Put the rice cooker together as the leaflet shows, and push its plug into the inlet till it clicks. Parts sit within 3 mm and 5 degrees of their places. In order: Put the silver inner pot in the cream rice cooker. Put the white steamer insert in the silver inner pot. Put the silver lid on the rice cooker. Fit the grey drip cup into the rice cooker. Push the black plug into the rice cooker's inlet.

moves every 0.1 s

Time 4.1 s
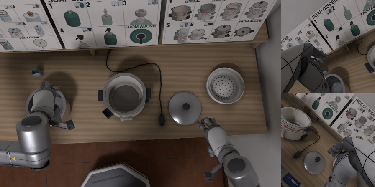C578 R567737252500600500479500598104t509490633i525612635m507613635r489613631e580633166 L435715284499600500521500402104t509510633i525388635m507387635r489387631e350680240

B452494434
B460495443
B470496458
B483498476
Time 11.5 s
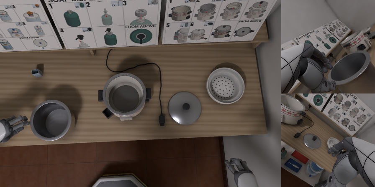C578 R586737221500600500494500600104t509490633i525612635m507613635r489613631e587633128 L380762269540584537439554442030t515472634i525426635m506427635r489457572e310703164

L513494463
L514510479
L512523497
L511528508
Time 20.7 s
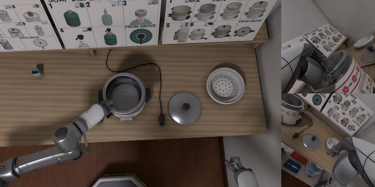C578 R586739224500600501496499600093t510497634i526605637m506608635r490543572e589634130 L472763290539582541439557444002t517458633i525438636m505441636r489454560e359751216

R502517532505508499500t502510500m500489500 L496493496t500501500i499501499m499500499
R502521540506509498500t502510500i500495499m500489500 L496493496t500501500i499501499m500501499
R502523543506510498500t502510500i500493500m500489500 L495492496t500502500i499500499m500500499
R502524545507510498500t502511500i500490500m500490500 L493487493t499506500i500497499m501495498r500501503
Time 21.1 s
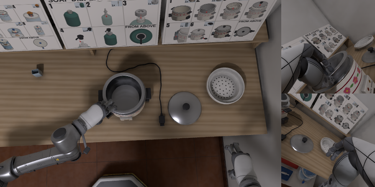C578 R588747240502600507508493599069t512510634i526596635m506593635r490543572e600642145 L471761289540582541439557444010t517462634i524434636m504437637r489454560e358750216

R502524545508510498500t502510500i500490500m500490500 L489483492t498510500i501493499m501490498r500503506
R502524545508510497500t502509500i500489500m500490500 L484480494t498511500i501491500m502489500r500502508
R503524546507511497500t501509500i500489500m500489500 L478480497t499506500r500501506e478475500
R503524546507511498500t501508500i500489500m500493500 L466480503i500498500m502497500r500500505e471469496
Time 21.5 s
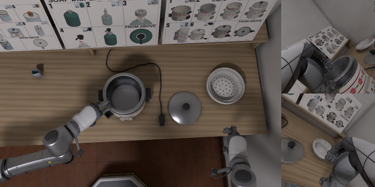C578 R589757259506599516521483596043t514522634i526583635m506580635r490543572e611661160 L465754287540582541439557444030t515472634i525426636m506427635r489456568e351744215

R502524546507511498500t500502500i500495500m500495500 L456482509m501499500
R501524546508510497500t500502500i500495500m500496500 L450481512r500500502
R501524546507510497500i500499500m500498500r500500499 L449481512
R502524546508511497500t501511498i499494499m500495498r500501498 L449481513
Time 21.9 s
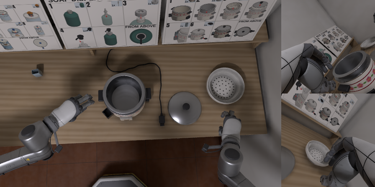C578 R591768278511597523535475590032t515526634i526575635m506574635r490543572e617689173 L446746291540582541439557445030t515472634i525426635m507426635r489456571e337730210

R502524545507511497500t500501500i500498500m501500500r499500500 L450482513
R502524542507509497500t500504500i500498500m500498500r499500500 L453482512
R502523537506508498500t499496501i501501501m500502501r500500501e486547532 L457484510
R502520525505506498500i500501500 L467488507
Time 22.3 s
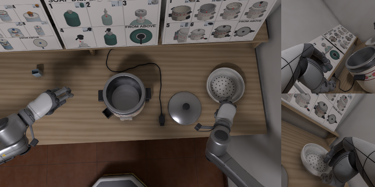C578 R592778296516594529546467583026t515530634i526573635m507572635r489543571e614712185 L428740296540582541439557445030t515472634i525426635m507426635r489456571e327714203

R502515514 L477491504
R501509505 L489495501
hold
R500499499
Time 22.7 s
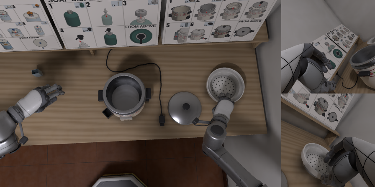C578 R593782300518593530547464581030t515528634i525574635m507574635r489544571e612717189 L422737298540582541439557445030t515472634i525426635m507426635r489456571e324708201

hold
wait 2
R499498498
L500500498
R499498498
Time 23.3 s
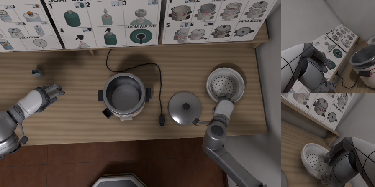C578 R593782300518593531547464581030t515528634i525574635m507574635r489544571e612717188 L422738298540582541439557444030t515472634i525426635m507426635r489456571e324708201

L500500499
hold
hold
R501503501
R502508503
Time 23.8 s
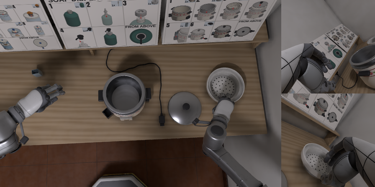C578 R593782300518593531547464581030t515528634i525574635m507574635r489544571e612717188 L422738298540582541439557444030t515472634i525426635m507426635r489456571e324709201

R502514504500501500500
R503516505
R503516505
R503515504
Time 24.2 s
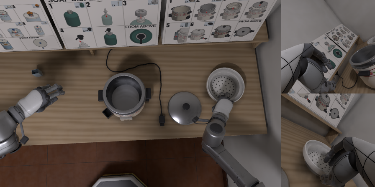C578 R594789302519594530548465580030t515528634i525574635m507574635r489544571e610722190 L422738298540582541439557444030t515472634i525426635m507426635r489456571e324709201

R502513503
R501510502
R501505501
R500501500
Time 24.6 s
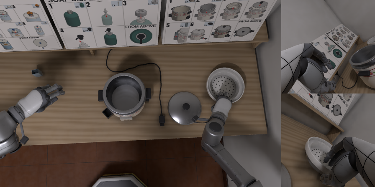C578 R595794304518594530548465580030t515528634i525574635m507574635r489544571e609726191 L422738298540582541439557444030t515472634i525426635m507426635r489456571e324709201

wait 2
Rt500502500i500499500m500498500
Rt501505500i500496500m500495500
R500499499m500495500
Rt501504500i500496500m500495500
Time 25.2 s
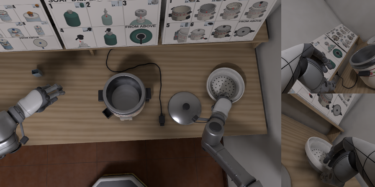C578 R595794304519593530548464580022t515532634i525571635m507570635r489544571e609726191 L422738298540582541439557444030t515472634i525426635m507426635r489456571e324709201

Rt501504500i500496500m500495500
Ri500496500m500495500
Rt501504500i500496500m500495500
Rt501504500i500496500m500495500
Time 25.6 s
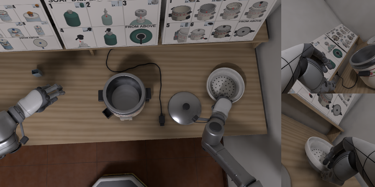C578 R595794304519593530548464580013t516536634i525566635m507564635r489544571e609726191 L422738298540582541439557444030t515472634i525426635m507426635r489456571e324709201

Ri500496500m500495500
Rt501504500i500495500m500495500
Ri500495500m500495500
Rt500502500i500495500m500500499
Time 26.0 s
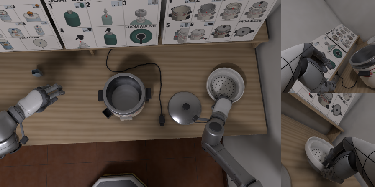C578 R595794304519593530548464580004t517540634i526560635m507559636r489544571e609726191 L422738298540582541439557444030t515472634i525426635m507426635r489456571e324709201

R499497499t500499500i500495500m500500499
R498491499t500505498i500499499m500495498
R496482498501499500500t501513496i499496498m499491497r500500497e503488501
R489473497501496500500t502522492i498493496m499489495
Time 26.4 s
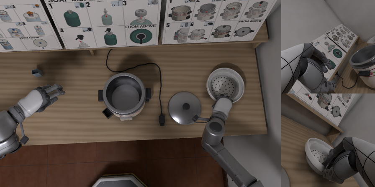C578 R595791304519593531548464580002t517540634i526558635m507557636r489544571e609724191 L422738298540582541439557444030t515472634i525426635m507426635r489456571e324709201

R479467495501492500500t502522492i498491496m499489495r500500497
R469462494501489500500t502520492i497490496m499489494r500500497
R462460493501486500500t502519492r500500497
R458459492501485501500t502519493m499488494r500500497
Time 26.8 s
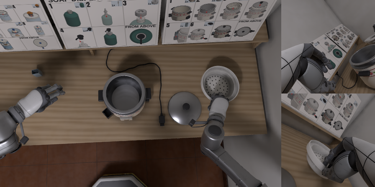C578 R583777302514593534536463586000t517542634i525559635m506557636r489544566e612715189 L422738298540582541439557444030t515472634i525426635m507426635r489456571e324709201

R457459492501485501500t502519492i498489495r500500497e504476499
R457459492501485500500t501519492r500501497e502475503
R457460492501484500500t501519493m499489494r500501497
R456462492501484500500t501519493i498490496
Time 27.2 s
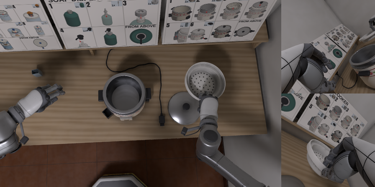C578 R566761299506592538517462591000t517542634i525559635m507557636r489545563e614705189 L422738298540582541439557444030t515472634i525426635m507426635r489456571e324709201

R454464491501484501500t501519493r500501498
R452467491502484501500t501519493
R450471491502484501500t501519493r500501499
R447477491501483500500t501519493r499501499
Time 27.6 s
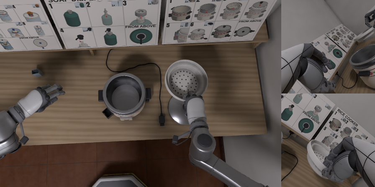C578 R546748296497592540497460592000t517542634i525559635m508557636r489546561e613701191 L422738298540582541439557444030t515472634i525426635m507426635r489456571e324709201

R445482490501483500500t501519493e491502521
R444488490502484501500t501519493r500501500e489506524
R443492490502484501500t501519493
R444497490501484501500t501519493
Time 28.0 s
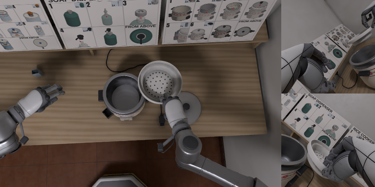C578 R523743292488591540476458588000t517542634i525559635m508557636r489547560e609703199 L422738298540582541439557444030t515472634i525426635m507426635r489456571e324709201

R444497490501485500500t501519492m498488493
R447499490501486500500t501519492
R451501491501487501500t501519492
R466506493501490501500t501519493i499490496e487512517
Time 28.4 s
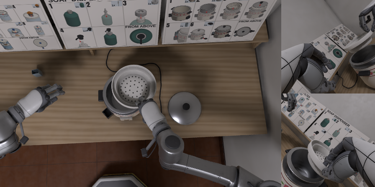C578 R501743288481591537459458581000t517542634i525559635m507557635r489547560e602710210 L422738298540582541439557444030t515472634i525426635m507426635r489456571e324709201

R482511496501494501500t500519493
R494509498501497501500t500519493
Rt500519493
Rt500519493
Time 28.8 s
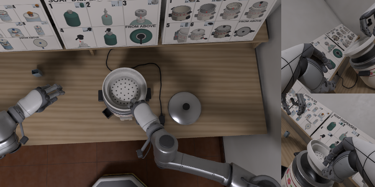C578 R496746288478590537455457578000t517542634i526559635m507557635r489547560e600713212 L422738298540582541439557444030t515472634i525426635m507426635r489456571e324709201

Rt500519493
R500499498t500519493
R498502497502500498500t500519493
R496504496504500496500t500519492
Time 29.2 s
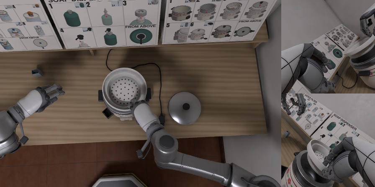C578 R496747287478590538454457578000t517542634i526559635m507557635r489547560e600714212 L422738298540582541439557444030t515472634i525426635m507426635r489456571e324709201

R495509495504500496500t500519492
R496512494503500497500t500519492
R498515495502500498500t500519493
R499515497t500519493
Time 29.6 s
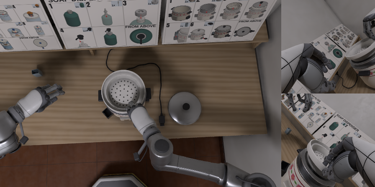C578 R495751286483589541452456576000t517542634i526559635m507557635r489547560e598719213 L422738298540582541439557444030t515472634i525426635m507426635r489456571e324709201

R500514499t500519493
R500512500t500519493
R500511500t500519493
R500510500t500519493
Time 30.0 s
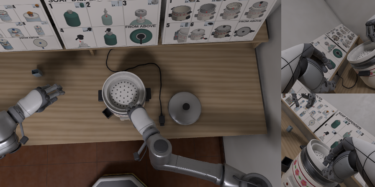C578 R494757286483589542452455576000t517542634i526559635m507557635r489547560e598723212 L422738298540582541439557444030t515472634i525426635m507426635r489456571e324709201

Rt500519493
R500501499t500519493
Rt500519493
Rt500519493
Rt500514495i498493497m499491495
Rt500505498i499498499m500497498
Rt500499500i500501500m500501500
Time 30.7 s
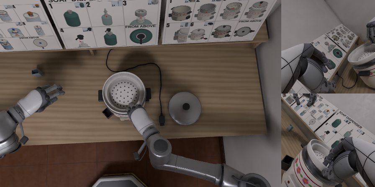C578 R495759286483589542452455576002t517541634i525560635m507558636r489547560e597725212 L422738298540582541439557444030t515472634i525426635m507426635r489456571e324709201

hold
Rt500499500
Rt500499500i500501500m500501500
Rt500497500i500503500m500503500
Rt499493500i500507500m500509499r500499503
Rt498489500i500509500m500511499r500497506
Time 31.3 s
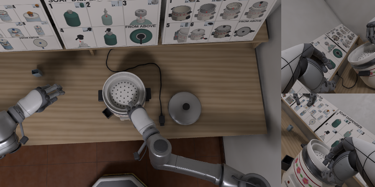C578 R495759286483589542452455576014t516535634i526565635m507565635r489546562e597725212 L422738298540582541439557444030t515472634i525426635m507426635r489456571e324709201

Rt499493500r500497507
Rt500498500r500498507
hold
R501498498r500500503
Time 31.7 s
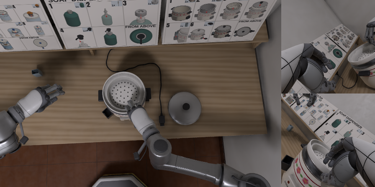C578 R494759286483589542452455576024t515531634i526571635m507571635r489543570e597725212 L422738298540582541439557444030t515472634i525426635m507426635r489456571e324709201

R502493496
R505487494
R512484494498502500500
R521487495496504499500e510476494
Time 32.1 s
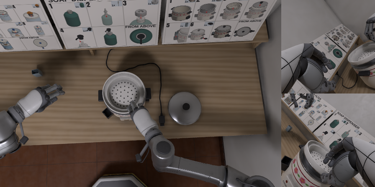C578 R498754284483590541453457577024t515531634i526571635m507571635r489543571e600721210 L422738298540582541439557444030t515472634i525426635m507426635r489456571e324709201

R531498501494507499500e513476490
R540511506491510499500
R545518510490512499500
R547519511490512499500
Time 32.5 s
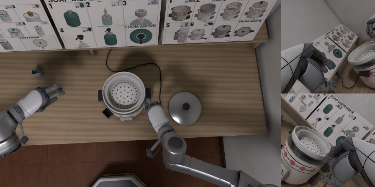C578 R514759287490594531464467587024t515531634i526571635m507571635r489543571e605713205 L422738298540582541439557444030t515472634i525426635m507426635r489456571e324709201

R547520511489512499500
R547520511489512498500
R547520511490512498500e505486494
R547520511490512498500
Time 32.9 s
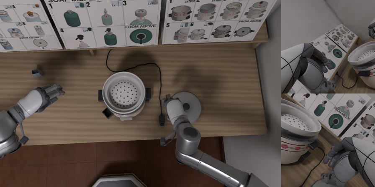C578 R534768292495598518479482596024t515531634i526571635m507571635r489543571e608708201 L422738298540582541439557444030t515472634i525426635m507426635r489456571e324709201

R548519511490512498500
R546520511490511498500
R542520510491511498500
R535520508492510499500
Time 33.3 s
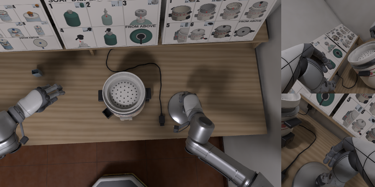C578 R552777296499600504495496600024t515531634i526571635m507571635r489543571e609705200 L422738298540582541439557444030t515472634i525426635m507426635r489456571e324709201

R522519505494507499500
R511517502
R502510499499501499500
hold
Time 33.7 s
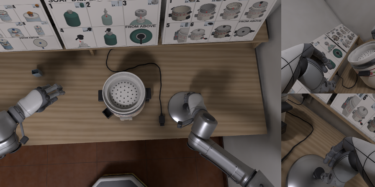C578 R557783297499600500499500600024t515531634i526571635m507571635r489543571e608707201 L422738298540582541439557444030t515472634i525426635m507426635r489456571e324709201

R499498499
hold
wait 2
R499504499t499496500i500504500m500504500
R499511499t499492500i500508500m500508500
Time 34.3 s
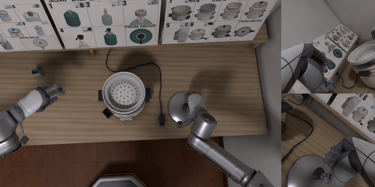C578 R557783297500600500499500600025t515530634i526572635m507572635r489543571e608707201 L422738298540582541439557444030t515472634i525426635m507426635r489456571e324709201

R499517499t498490500i500510500m500510500
R500519499t499492500i500508500m500508500
R500518499t499495500e496512504
R500516499e496509505
